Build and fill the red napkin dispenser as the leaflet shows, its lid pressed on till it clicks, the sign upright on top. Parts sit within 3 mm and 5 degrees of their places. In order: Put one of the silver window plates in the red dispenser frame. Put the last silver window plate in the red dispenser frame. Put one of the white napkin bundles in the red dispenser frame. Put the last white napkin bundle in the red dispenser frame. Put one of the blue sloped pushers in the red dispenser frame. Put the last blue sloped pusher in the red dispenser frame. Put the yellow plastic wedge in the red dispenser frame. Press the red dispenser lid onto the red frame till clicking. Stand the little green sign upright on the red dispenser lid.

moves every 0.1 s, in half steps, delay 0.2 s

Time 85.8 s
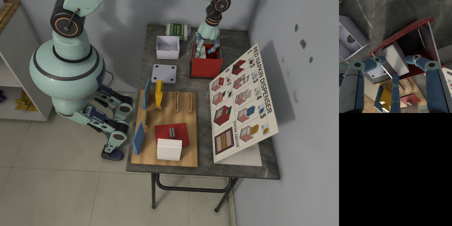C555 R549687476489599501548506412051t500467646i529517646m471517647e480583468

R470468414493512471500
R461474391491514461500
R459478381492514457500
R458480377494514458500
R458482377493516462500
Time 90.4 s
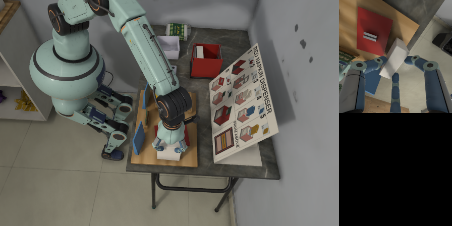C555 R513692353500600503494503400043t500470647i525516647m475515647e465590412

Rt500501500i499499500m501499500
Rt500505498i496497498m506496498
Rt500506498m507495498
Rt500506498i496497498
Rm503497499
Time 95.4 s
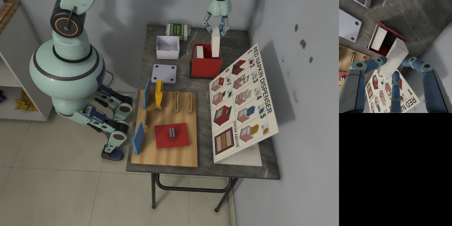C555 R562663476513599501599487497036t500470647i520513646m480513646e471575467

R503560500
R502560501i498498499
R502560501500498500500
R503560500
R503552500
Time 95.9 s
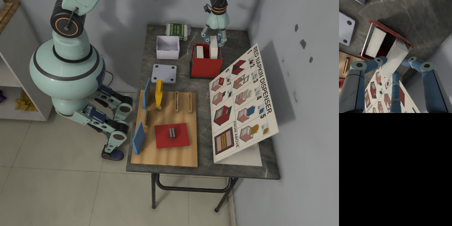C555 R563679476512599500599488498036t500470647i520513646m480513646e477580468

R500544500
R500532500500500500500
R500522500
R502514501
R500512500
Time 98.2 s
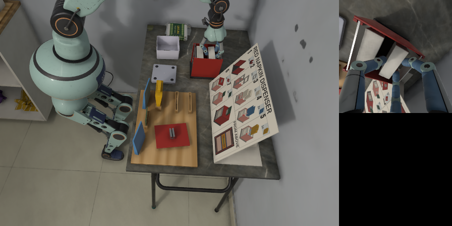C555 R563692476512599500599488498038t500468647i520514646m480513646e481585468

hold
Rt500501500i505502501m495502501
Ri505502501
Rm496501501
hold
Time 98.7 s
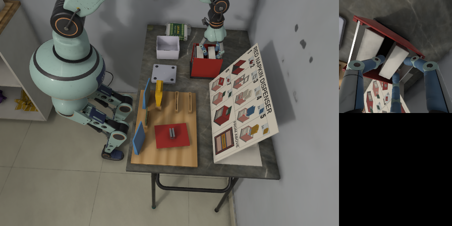C555 R563692476512599500599488498048t500466647i526516646m474516646e481585468

Ri502500500
Rm499500500
R500496500
R500492500
R500488500
R500486500
R500480500
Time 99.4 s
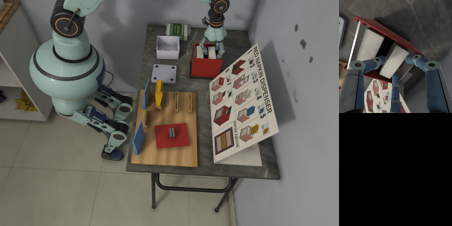C555 R563690476512599500599488498051t500467647i529517647m471517647e481584468

R500470500
R494460495
R483456489
R473464479500502503500
R467482474500504503500
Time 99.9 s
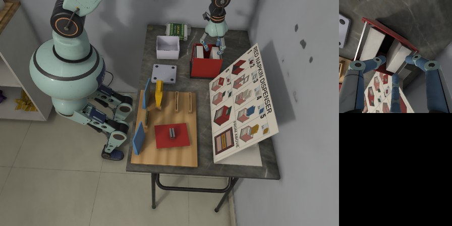C555 R562683475512599500599488498051t500467647i529517647m471516647e477580467

R468494476
R476496482500502503500
R485498490
hold
hold
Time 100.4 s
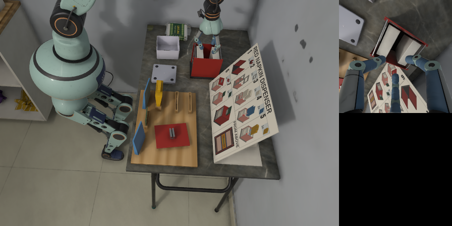C555 R555679470510599500599490496051t500467647i529517647m471516647e472575465

hold
R500500500
Rt500496501i503501501m497502501
Rt500484504i513508504m486508504
Rt500467503i528516503m471517503
Rt500461500i536521500m464521500
Rt500466496i530517496m470517496
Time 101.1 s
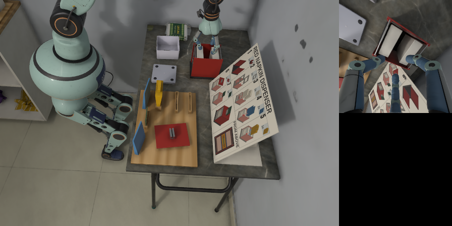C555 R554679469510600500599490496068t500457650i536521649m464521649e472575465

Rt500481496
hold
Ri503502499m497502499
hold
Rt500501500i499500500m501500500
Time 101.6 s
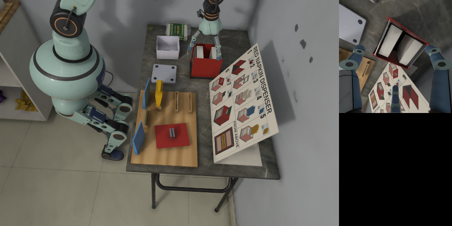C555 R554679469510600500599490496142t500418647i570540647m430541647e472575465

R491498495500500497500t500513500i489494500m511494500
R477496483499502492500
R458494469499502483500t500511500i490494500m509495500
R437490457498504477500t500506499i491494499m509495499
R416488444496506473500t500505500i490494500m509494500
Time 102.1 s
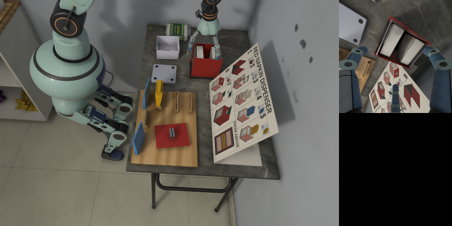C555 R551678467514599500599486495125t500430647i561535647m439535647e465570464

R404486434496506471500t500505500i490494500m509494500
R398488429497506476500t500506500i489494500m510494500
R398494426498508487500t500507500i489494500m510494500
R400500426497508503500t500508500i490494500m510495500
R400504426499508517500t500508500i489494496m510494498
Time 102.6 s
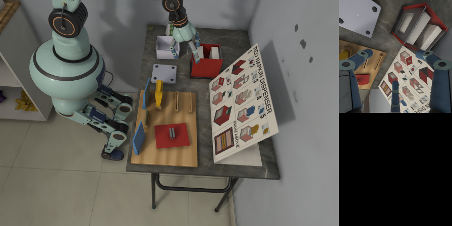C555 R528675450537593496592462491098t500438647i547527647m452528647e439557461

R403510425502508528500t500509500i490494492m510494494
R405514424507508538500t500509500i488493487m510494490
R413518429509506539500t500508500i490494490m511494488
R426522439509506536500t500511493i491495493m510495491
R444532455505504531500t500512490i491495498m510495495
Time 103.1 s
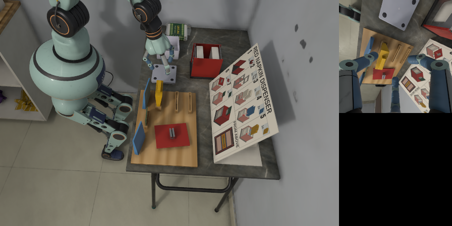C555 R501677429518598497597482483064t500451647i530517637m468518639e434555460

R465546473503502521500t500512488i490494499m509495498
R485546487501502511500t500512491i495497499m509494499
R495534496t500509495i495497500m504497500
R500520500t500507498m504497500
R500508500500500500500t500505499
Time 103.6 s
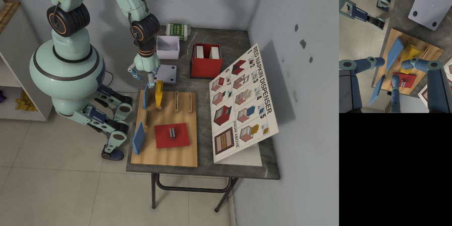C555 R489687421500600501598501480032t500470634i518510632m481511632e443559453

Rt500505500m502499500
R500500500t500507500
hold
Rt500501500i499499499m501500500
Rt500501498i496498497m505498497
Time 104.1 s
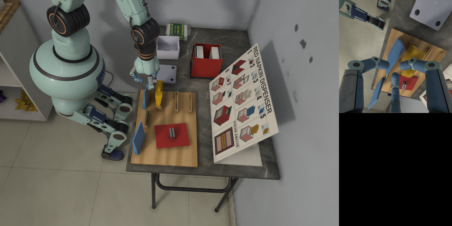C555 R489689421500600501598501480022t500479633i516509633m484509632e444559453

Rt500500499i499500500m501500500
Rt500503499i497499498m503498498
Rt500501501i502501501m498501501
Rt500501501i502501501m498501501
R500504500
R500512500
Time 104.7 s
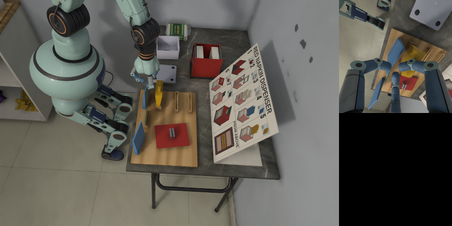C555 R489689421500600501598501480017t500482632i514508631m486508631e444559453

R500520500
R500522500
R500520500
R500516500
R500510500
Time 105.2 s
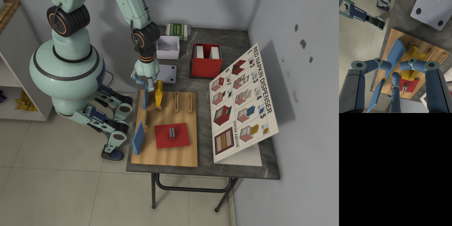C555 R489693421499600501598501480020t500482632i515509633m485509632e448561451

hold
R500500500
hold
Rt500501500i499499500m501500500
Rt500505500i496497500m504498500
hold
Rt500504500i496498500m504497500
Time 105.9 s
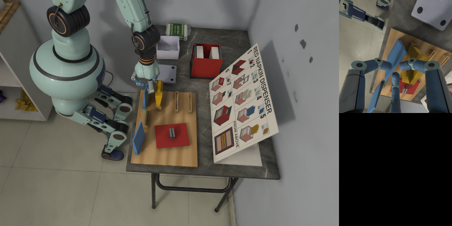C555 R489695421500600501598501480018t500483632i515508633m486509632e449561450

Rt500504500i495498500m504497500
Rt500504500i495498500m504497500
Rt500499500i496497500m504498500
Ri495497500m504497500
Ri495496499m505497499
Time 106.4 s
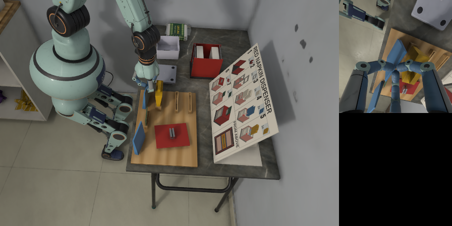C555 R489695421500600501598501480006t500488633i508506633m491506633e448561450

Ri498498499m505497500
Rt500503499i498498497m502499498
Rt500505497i495497495m505497495
Rt500506497i493497494m505497494
Rt500506497i493496495m506496495
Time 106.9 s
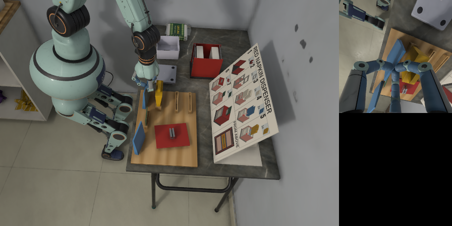C555 R489695421500600501598501480003t500486633i507504633m493504633e449561450

hold
hold
R500490500
R500476500
R500462500
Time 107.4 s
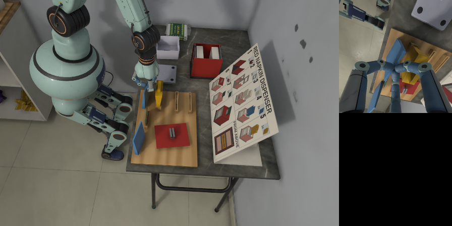C555 R489693421500600501598500480003t500487633i506504633m494504632e448561451

R500450500
R500436500
R503424503500500500500
R520418514500498500500
R542420531500496500500
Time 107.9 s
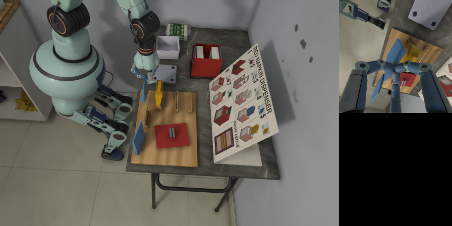C555 R490679421500600501598500480002t500487633i506504633m494504632e437556457

R563430549500496500500
R579442562501496498500
R588454570501494498500
R594464572501492498500
R597476575501492498500
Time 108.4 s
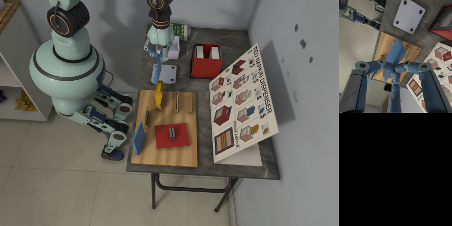C555 R507660435501600500599499485002t500487633i506504633m494504632e435555461

R597484577501494498500
R599492579503494497500
R600498577503492497500
R598502576503492497500
R595504576501494496500
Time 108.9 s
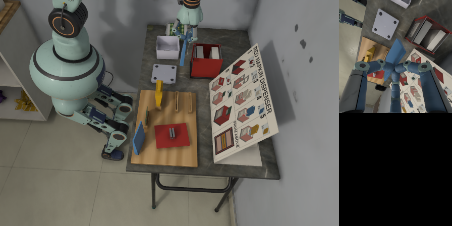C555 R536656458501600501600499492002t500487633i506504633m494504632e451562461

R588506570500494497500
R577510561501494498500
R562518548503496497500
R545526536
R526528519501498498500
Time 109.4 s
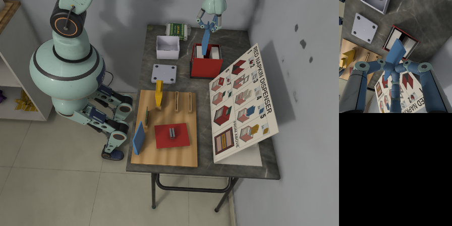C555 R555657473502600501600498496002t500487633i506504633m494504632e469573466

R512524508
R503514503
hold
hold
hold
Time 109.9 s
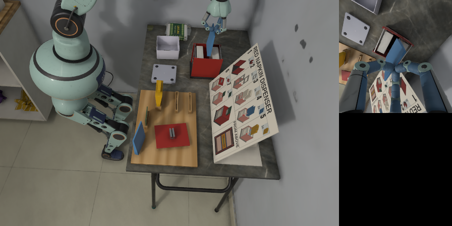C555 R559662476503600501600497497002t500487633i506504633m494504632e473576467

hold
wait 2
R501514498
R503528500
R503544500500500497500
R504554501
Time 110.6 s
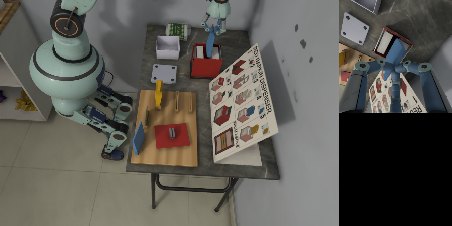C555 R559667476503600501600497497002t500487633i506504633m494504632e474577467

R504558501
R506560500500500497500
R504558498
R503556500
R503550500501498498500
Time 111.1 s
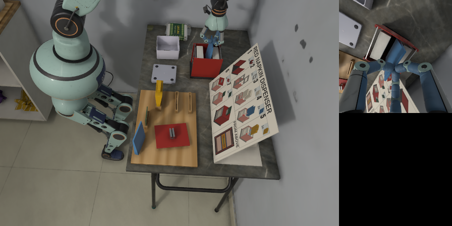C555 R560681476505600501600495497002t500487633i506504633m494504632e479582468

R503542500
R503530500
R503522500
R503518500
R503514500
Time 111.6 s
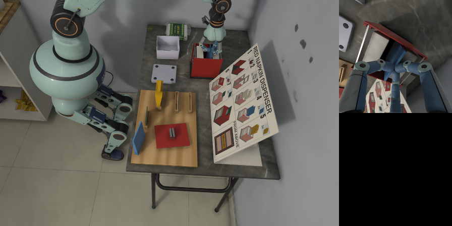C555 R561692476505600502600495498002t500487633i506504633m494504632e482586468

R500512500
R500514500
R500512500
hold
hold
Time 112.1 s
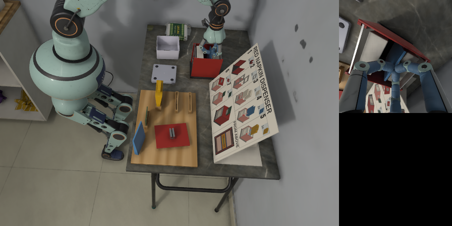C555 R561694476506600502600494498002t500487633i506504632m494504632e483587468

R500500500500500500500
hold
hold
Ri494496495
hold
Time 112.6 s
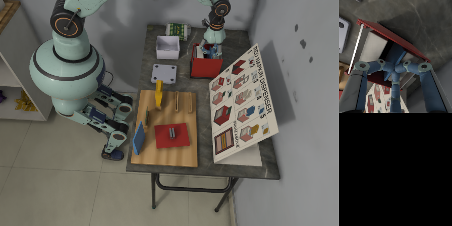C555 R561694476506600502600494498002t500487633i506504632m494504632e483587468

R500504500t500504497i496497496m504497496
R500508500t500502499i501500499m499500499
Rt500501500i505502500m495502500
Rt500500501i506502501m494502501
hold
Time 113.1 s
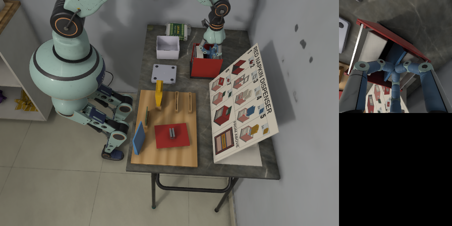C555 R561695476506600502600494498004t500487632i506505631m493505631e483587468

Ri505501502m496501502
hold
Rt500500499i504501502m497501502
Rm498501502
Rt500501499i504501503m498501503
R498500499m498500503
R498494499m497500503
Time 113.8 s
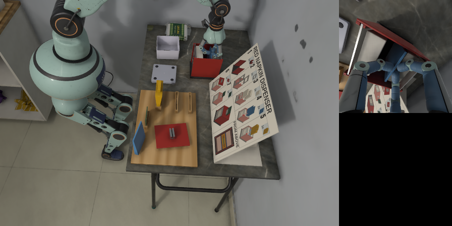C555 R561695476506600502600494498009t500487633i511506632m490506631e483587468

R500488500
R500482500i500500501
R497470497498500499500i498499499m501500499
R492454488498502496500
R470456458498504490500t500499500
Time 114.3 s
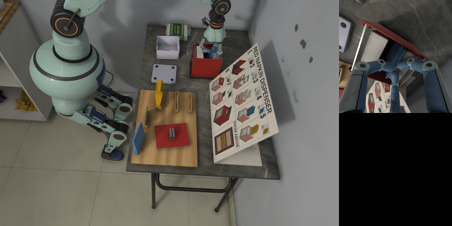C555 R561690476506600501600494498012t500488632i513507634m487506634e481585468

R443466425494504482500i499500499m501500499
R427474404494506476500i499500499
R421478396494506474500
R420482393492506475500
R419482392493508478500
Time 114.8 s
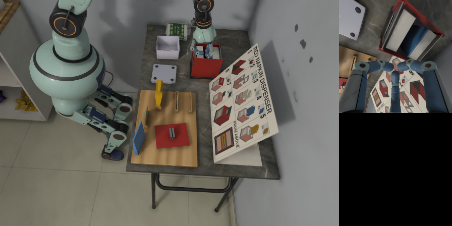C555 R547681455524597496597476494010t500487632i511506633m489506633e462568461

R420486393493508484500
R422490391493508489500
R423494390493508496500
R423498390492508503500
R423502390495510512500
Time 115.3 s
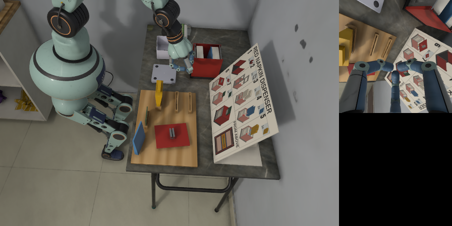C555 R526678425538592489591461489010t500487632i511506633m489506633e445559456

R423504390500510516500
R424504388504508520500
R424506385509508523500
R426506387512508526500
R426508387514506527500
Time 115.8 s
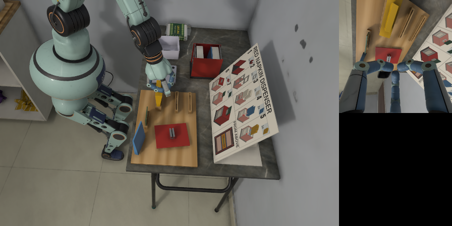C555 R502678392522597489595476481010t500487632i511506633m489507633e444560448

R430508393513506524500
R438510403512506523500
R453522426507506519500
R469540450504504514500
R485542474502502507500
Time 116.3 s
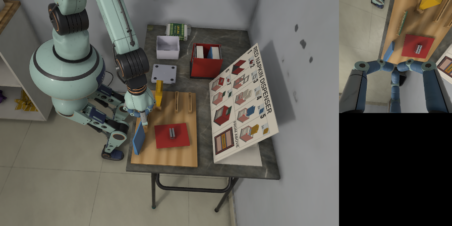C555 R486681369504600499597496475010t500487632i511506632m489507633e448567430

R495534490
R498520499499500502500
hold
hold
hold
